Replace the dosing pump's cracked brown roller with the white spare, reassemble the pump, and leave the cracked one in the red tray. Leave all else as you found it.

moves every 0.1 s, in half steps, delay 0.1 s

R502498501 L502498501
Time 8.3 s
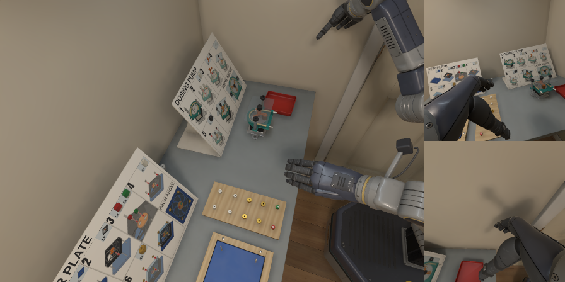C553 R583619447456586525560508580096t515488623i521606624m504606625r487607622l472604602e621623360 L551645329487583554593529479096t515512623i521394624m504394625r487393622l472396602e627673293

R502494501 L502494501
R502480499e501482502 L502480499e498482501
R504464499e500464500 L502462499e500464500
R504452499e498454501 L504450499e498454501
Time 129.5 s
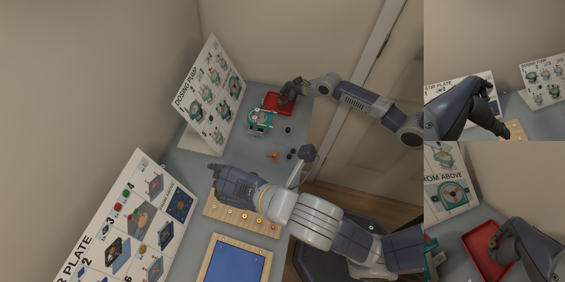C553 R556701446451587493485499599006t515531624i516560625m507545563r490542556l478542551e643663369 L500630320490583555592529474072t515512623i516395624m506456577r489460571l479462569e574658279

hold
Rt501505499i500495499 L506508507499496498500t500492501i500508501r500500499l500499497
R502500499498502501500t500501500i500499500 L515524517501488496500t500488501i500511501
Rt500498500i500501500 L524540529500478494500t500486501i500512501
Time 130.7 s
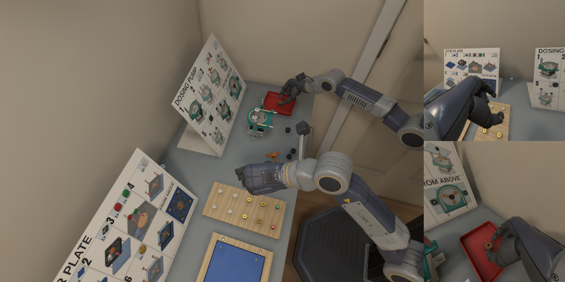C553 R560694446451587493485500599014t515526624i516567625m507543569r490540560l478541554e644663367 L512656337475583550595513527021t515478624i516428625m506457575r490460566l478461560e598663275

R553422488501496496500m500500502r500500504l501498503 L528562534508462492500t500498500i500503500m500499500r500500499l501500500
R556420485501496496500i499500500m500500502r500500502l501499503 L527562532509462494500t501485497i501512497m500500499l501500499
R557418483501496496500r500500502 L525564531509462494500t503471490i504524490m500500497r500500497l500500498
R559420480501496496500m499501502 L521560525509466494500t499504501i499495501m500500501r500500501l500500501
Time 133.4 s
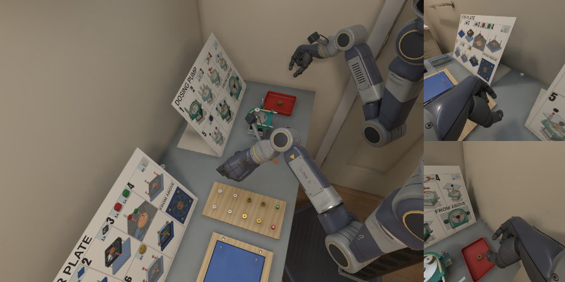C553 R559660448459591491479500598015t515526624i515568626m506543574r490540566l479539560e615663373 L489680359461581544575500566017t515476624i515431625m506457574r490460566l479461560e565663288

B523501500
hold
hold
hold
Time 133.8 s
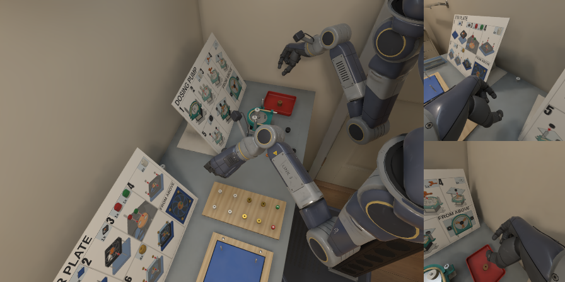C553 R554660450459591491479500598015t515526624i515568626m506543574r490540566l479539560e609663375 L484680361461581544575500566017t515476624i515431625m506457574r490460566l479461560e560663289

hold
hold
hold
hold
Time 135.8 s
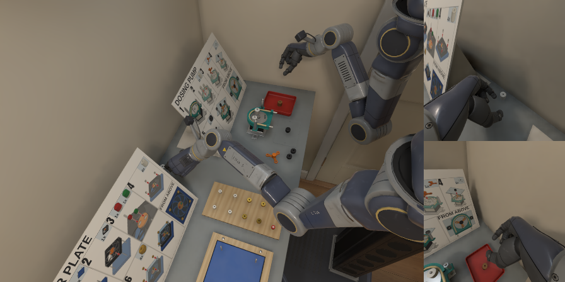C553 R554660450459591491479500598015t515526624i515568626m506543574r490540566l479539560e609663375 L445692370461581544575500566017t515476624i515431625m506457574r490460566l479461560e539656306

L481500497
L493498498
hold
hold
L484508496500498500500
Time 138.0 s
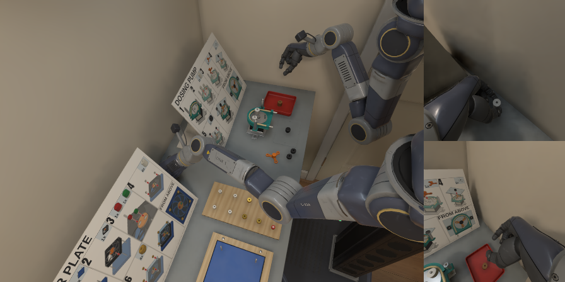C553 R554660450459591491479500598015t515526624i515568626m506543574r490540566l479539560e609663375 L434702370461581544575500567006t515468625i515437626m507457574r490460566l479461560e530650312

Lt501491497i501508497m500500497r500500497l500500498
Lt501489496i501511496l501500497
Lm500500497r500500497
Lt501489497i502510497m500500497r500500497l501499497
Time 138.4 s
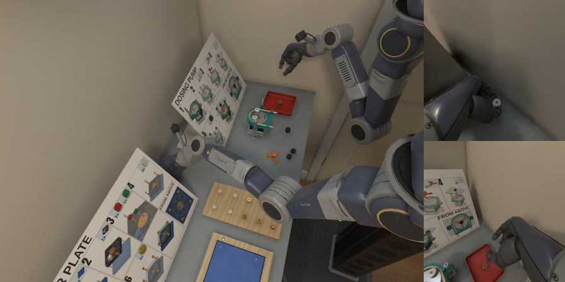C553 R554660450459591491479500598015t515526624i515568626m506543574r490540566l479539560e609663375 L434702370461581544575500567005t515467624i515438625m507457572r490460564l479461557e530650312

L501496498m500500497r500500497
L505484497m500500497r500500497l500500498
L511472495m500500497r500499497l500500498
L523466492
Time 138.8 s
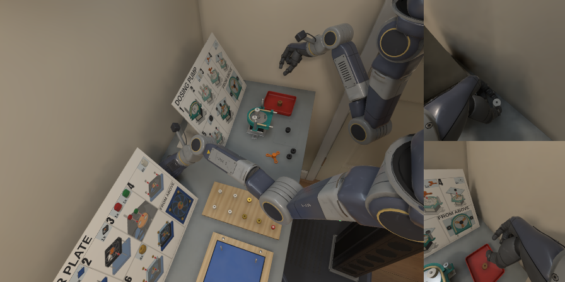C553 R554660450459591491479500598015t515526624i515568626m506543574r490540566l479539560e609663375 L434700370461581544575500567005t515467624i516438625m507456568r490460560l479460554e531650311

L537466492m500500497r500499497l500499498
L554470494
L567474494
L577476492m500499498r500499499l500499499
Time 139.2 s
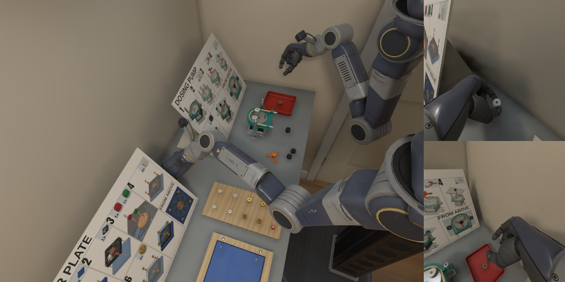C553 R554660450459591491479500598015t515526624i515568626m506543574r490540566l479539560e609663375 L445692369461581544575500567005t515467624i516438625m507456565r490459557l478459552e539656306

L580476491
L582474488
L581472485r499498499
L580470483
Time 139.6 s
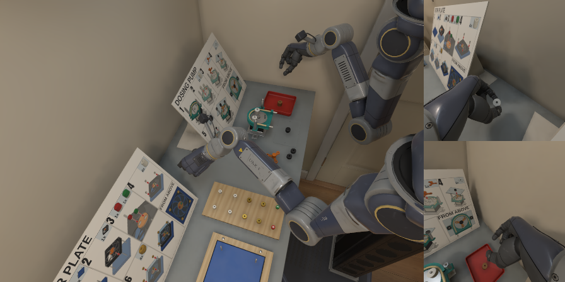C553 R554660450459591491479500598015t515526624i515568626m506543574r490540566l479539560e609663375 L463687366461581544574500567005t515467624i516438625m507455563r490458556l478458551e549660300

L579468485
L577466486
L573464487
L559470488
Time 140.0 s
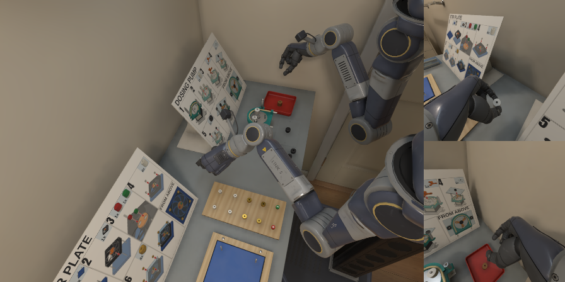C553 R554660450459591491479500598015t515526624i515568626m506543574r490540566l479539560e609663375 L478680364461581544575500567005t515467624i516438625m507455563r490457556l478458551e555662295

L543480491
L522490496
L508496498
hold
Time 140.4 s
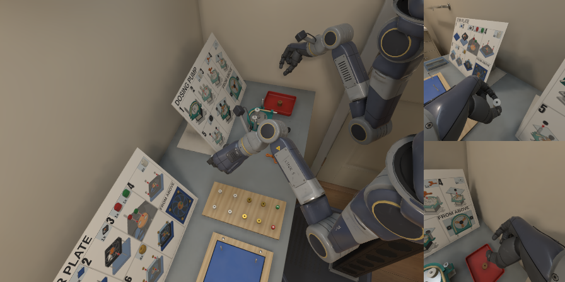C553 R554660450459591491479500598015t515526624i515568626m506543574r490540566l479539560e609663375 L485677362461581544575500567005t515467624i516438625m507455563r490457556l478458551e558663292

hold
B499500500
B492500500
B478499500
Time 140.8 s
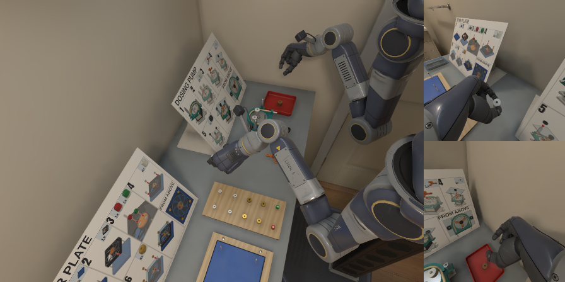C553 R555660450459591491479500598015t515526624i515568626m506543574r490540566l479539560e610663374 L486677362461581544575500567005t515467624i516438625m507455563r490457556l478458551e559663291

B462498501
B451498501
B445498501
B444497500
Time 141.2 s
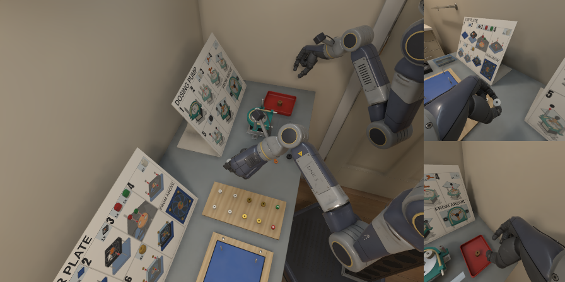C553 R574659442458591491479500598015t515526624i515568626m506543574r490540566l479539560e629663367 L505676355461581544574500567005t515467624i516438625m507455563r490457556l478458551e578663284

B449497500
B459498501
B473499501
B489499500
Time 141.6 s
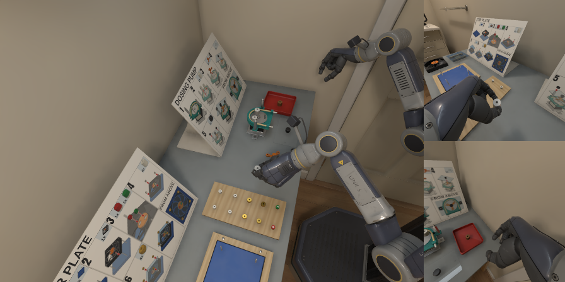C553 R592659436458590491478500598015t515526624i515568626m506543574r490540566l479539560e646663362 L523676348460581544574500567005t515467624i516438625m507455563r490457556l478458551e595663278

hold
hold
L496502501
hold
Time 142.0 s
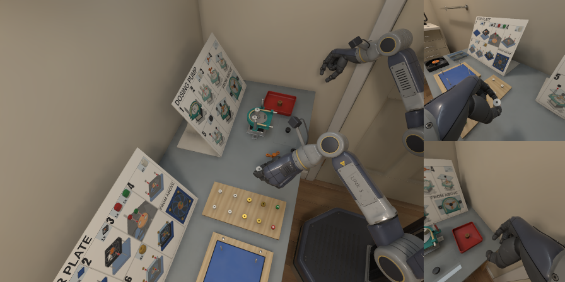C553 R590660437459591491478500598015t515526624i515568626m506543574r490540566l479539560e646663362 L521677349461581543574500567005t515467624i516438625m507455563r490457556l478458551e595663279

hold
hold
hold
hold
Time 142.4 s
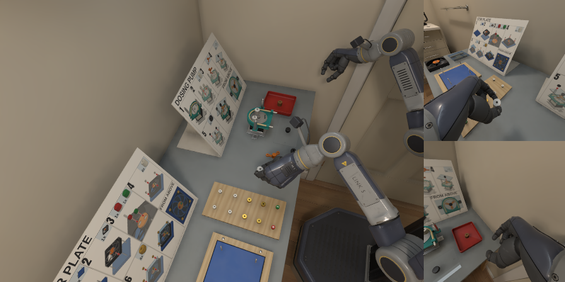C553 R591660436459591491478500598015t515526624i515568626m506543574r490540566l479539560e646663362 L522677349461581544574500567005t515467624i516438625m507455563r490457556l478458551e595663279

hold
L507494519500504500500
L514490544500508500500
L517486570500510500500
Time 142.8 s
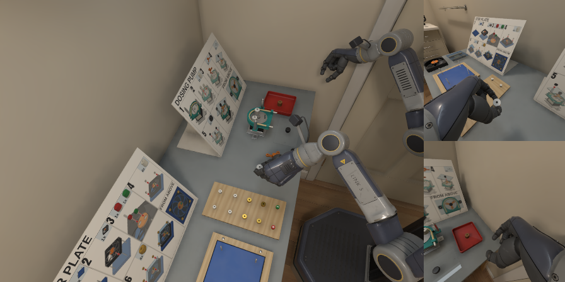C553 R591660436459591491478500598015t515526624i515568626m506543574r490540566l479539560e646663362 L523676354462581545576500565005t515467624i516438625m507455563r490457556l478458551e593662281

L518482590500512500500
L521482600500516500500
L523482601500516500500
L523482601500516500500
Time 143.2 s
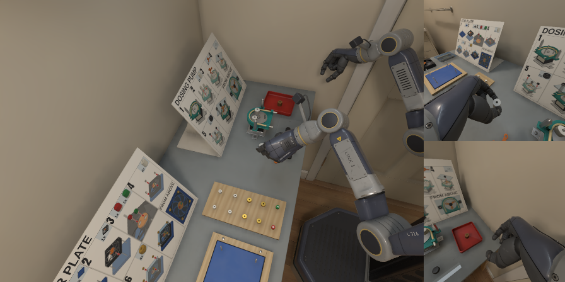C553 R591660436459591491478500598015t515526624i515568626m506543574r490540566l479539560e646663362 L527672375467581548582500557005t515467624i516438625m507455563r490457556l478458551e586658294

L524484603502516499500
L524488603502516499500
L523494601500516500500
L520500596500514500500
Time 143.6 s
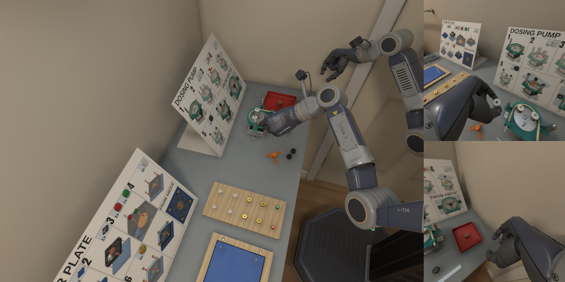C553 R591660436459591491478500598015t515526624i515568626m506543574r490540566l479539560e646663362 L532670395472581551588500548005t515467624i516438625m507455563r490457556l478458551e583653306

L519508588502514499500
L514518558502510499500
L507524527t502489497
L502516506
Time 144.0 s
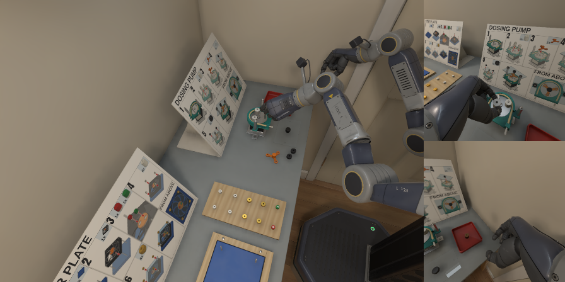C553 R591660437459591491478500598015t515526624i515568626m506543574r490540566l479539560e646663362 L535674412476581553591500541005t515467624i516438625m507455563r490457556l478458551e582644319

L502504499
hold
hold
hold
L499504496
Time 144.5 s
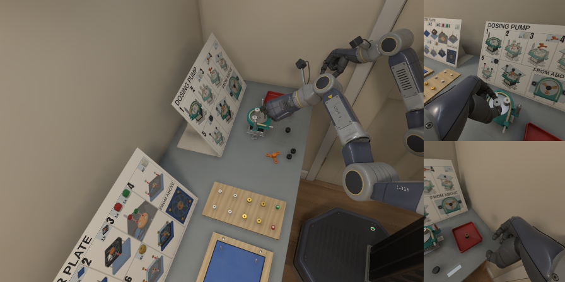C553 R591660436459591491478500598015t515526624i515568626m506543574r490540566l479539560e646663362 L535675413476581553591500540005t516467624i516438625m507455563r490457556l478458551e582644319

L498508494
L498510494
L499510496
L501510496
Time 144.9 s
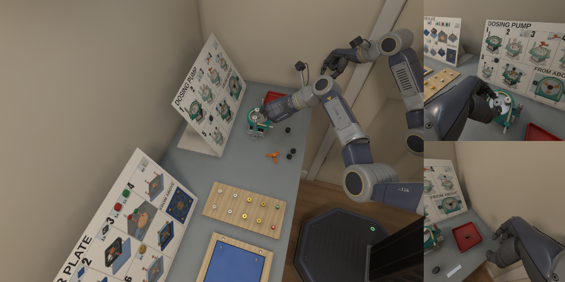C553 R591660436459591491478500598015t515526624i515568626m506543574r490540566l479539560e646663362 L535677412476581553591500541005t516467624i516438625m507455563r490457556l478458551e582644318

L501510498
L501510498
L501510498
L501510498
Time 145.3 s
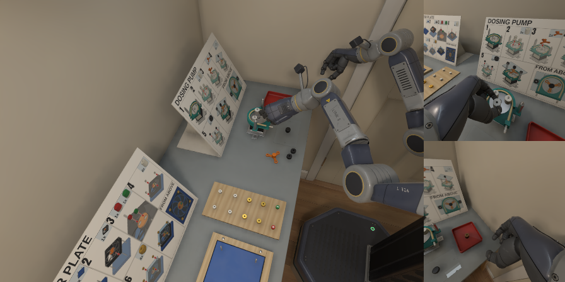C553 R591660436459591491478500598015t515526624i515568626m506543574r490540566l479539560e646663362 L535680412476581553591500541005t516467624i516438625m507455563r490457556l478458551e583645318

L501508498
L501508498
L501510498
L501510498
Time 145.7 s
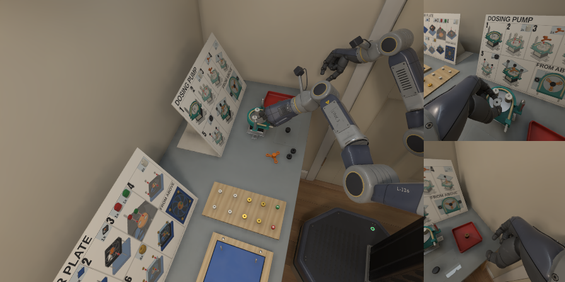C553 R591660436459591491478500598015t515526624i515568626m506543574r490540566l479539560e646663362 L535682412477581553591500540005t516467624i516438625m507455563r490457556l478458551e583645318

L501510498
L501510498
L499508498
L499504498
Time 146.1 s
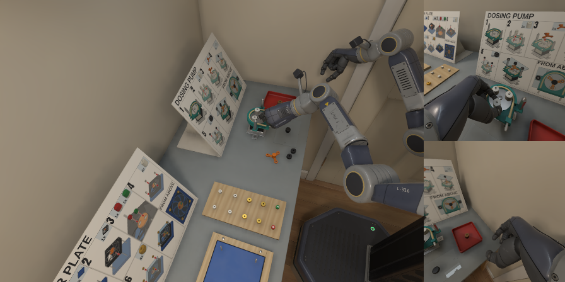C553 R591660436459591491478500598015t515526624i515568626m506543574r490540566l479539560e646663362 L535685412477581553591500540005t516467624i516438625m507455563r490457556l478458551e583645318

hold
L501498496
hold
hold
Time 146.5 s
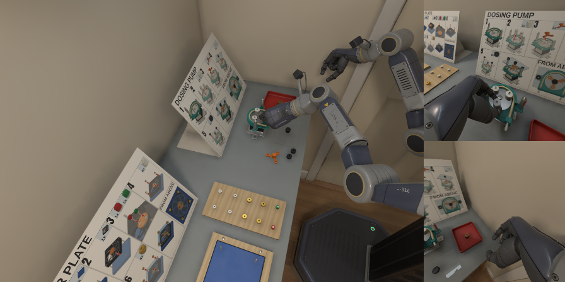C553 R591660436459591491478500598015t515526624i515568626m506543574r490540566l479539560e646663362 L535685412476581553591500540005t516467624i516438625m507455563r490457556l478458551e583645318

hold
Lt501490497i501509498
Rt500501501 L501498498501502502500t500495499i500504499
Lt500501500i500500499
Rt500501500 Lt500502500i500499500
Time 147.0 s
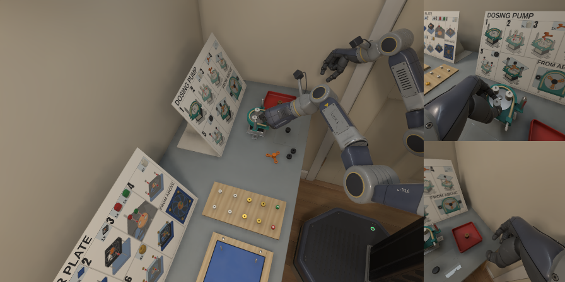C553 R591660436459591491478500598014t515526625i515568626m506543574r490540566l479539560e646663362 L535685412476581554592501540006t516467624i516437625m507455563r490457556l478458551e583645318

Lt500503500i500497500
Lt500503500i500496500
R499500496 L503494495t500503500i500497500
R490506484500496500500 L504482482t500504500i500499500m500501505r500502504l500501502
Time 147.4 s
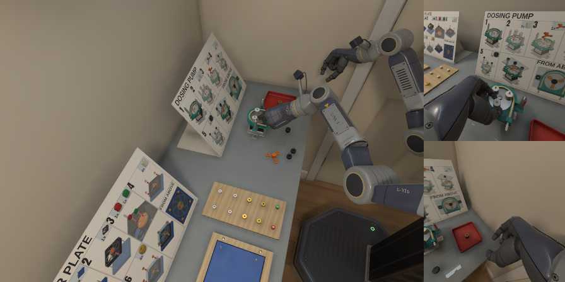C553 R591660436459591491478500598014t515527624i515568626m506543574r490540566l479539560e646663361 L535684412476581554592501540012t516471624i516433625m507455563r490457556l478458551e583645317

R477516469500490500500 L503468466m500501506r500501503l501502505
R462526452501484502500 L495460441i499500500m499500507r500502507l500501504
R451534441501480502500 L485458419498498499500i499499500m499500506r500500504
R445540434499478502500 L477460405m500500502r500500504l500500502
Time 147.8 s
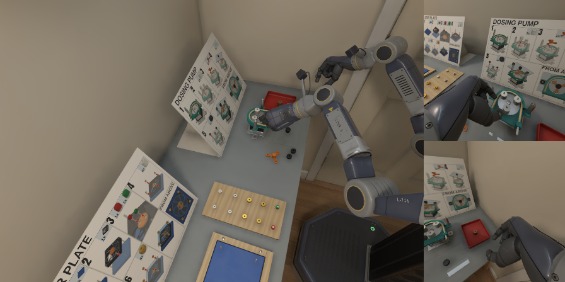C553 R583665427459590486468500595014t515527624i515568626m506543574r490540566l479539560e652661356 L534677400477581553592500540014t516474624i515433625m506457571r490459562l478460556e583652308

R440542431499478502500 L471460400498498499500m500500502r500500502
R440542431501478502500 L469464399496498499500t499501500m500500502r500500502l501500502
R443542433501478504500 L469464399496498499500r500500502
R443544433499478502500 L467466399m500500502l501500501
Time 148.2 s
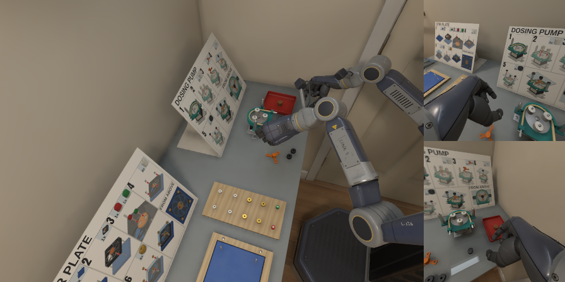C553 R570675412461590479452500588014t515527624i515568626m506543574r490540566l479539560e658660353 L527669378477583551591500541015t515474624i515432625m506457573r490459565l478460558e585658295

R441544433499478502500 L467468399498498499500r500501501l500500501
R441542435499478502500 L467470399498496499500
R441542435499478502500 L467470399496496499500l500501501
R444544438499480502500 L467472399
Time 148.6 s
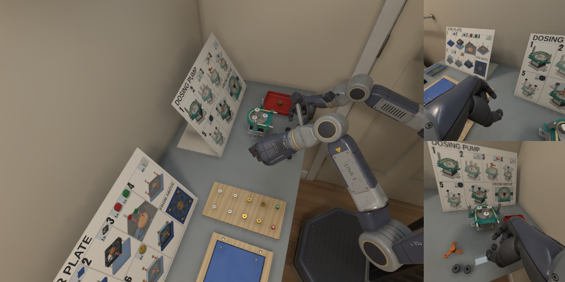C553 R559683400464589472440500580014t515527624i515568626m506543574r490540566l479539560e659660355 L521663359477584549590500543015t515474624i515432625m506457574r490460566l478460559e588661287

R450542443499482502500 L466472397498498499500
R461532457501488502500 L466472397498498499500
R474522474501494502500 L467474399496498499500l501500500
R488512487 L465474400496498499500
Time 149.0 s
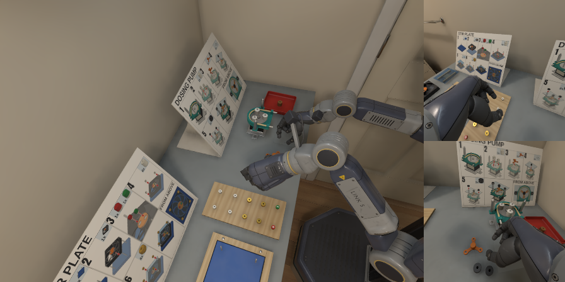C553 R548692388466588468431500572014t515527624i515568626m506543574r490540566l479539560e657661360 L512656334477586547590500544015t515474624i515432625m506457574r490460566l478461559e592662279

R499502496 L464476398496498499500
L466478397498498499500
L466482397498498499500
L465486400498496499500
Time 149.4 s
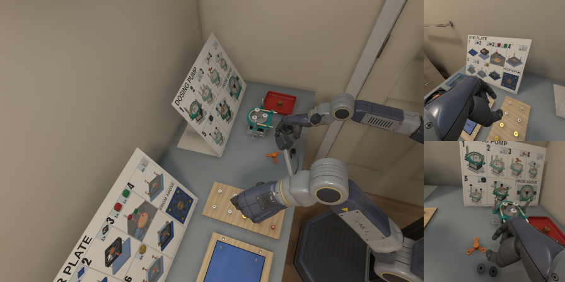C553 R548693388466588468431500572014t515527624i515568626m506543574r490540566l479539560e657661360 L504652312478587545589500545015t515474624i515432625m506457574r490460566l479461559e591662278

L467492407496496499500
L474502428
L485510452
L494508477
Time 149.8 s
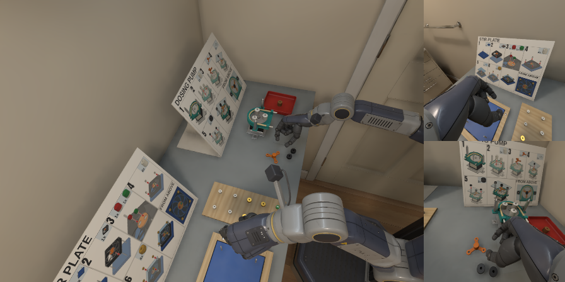C553 R548693388466588468431500572014t515527624i515568626m506543574r490540566l479539560e657661360 L499652297478588543589500546015t515474624i515432625m506457574r490460566l479461559e589662278

hold
hold
hold
hold
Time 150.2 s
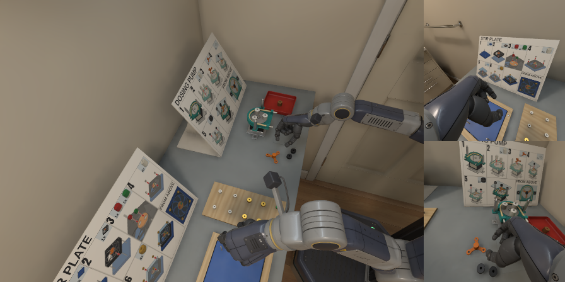C553 R548693388466588468431500572014t515527624i515568626m506543574r490540566l479539560e657661360 L498652295478588542589500546015t515474624i515432625m506457574r490460566l479461559e589662277

hold
R502500499 L504498501
hold
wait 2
R494512491500496500500
